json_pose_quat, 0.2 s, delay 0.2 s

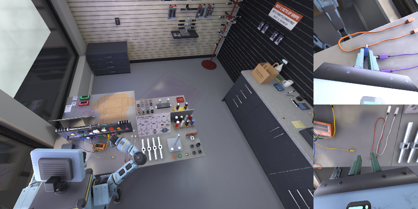R 411 -314 247, 7 2 -100, 20 -98 -1, 26. L 268 145 19, -49 38 -78, 60 80 0, 13. Base. Camera -70 -601 1642, 56 -11 -82, -15 -99 3
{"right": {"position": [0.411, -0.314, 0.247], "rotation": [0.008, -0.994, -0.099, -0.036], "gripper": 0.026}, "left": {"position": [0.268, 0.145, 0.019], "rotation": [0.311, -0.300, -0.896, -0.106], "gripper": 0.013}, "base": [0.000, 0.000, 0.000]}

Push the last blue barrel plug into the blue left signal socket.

{"left": {"position": [0.272, 0.146, 0.033], "rotation": [0.308, -0.316, -0.890, -0.112], "gripper": 0.000}}
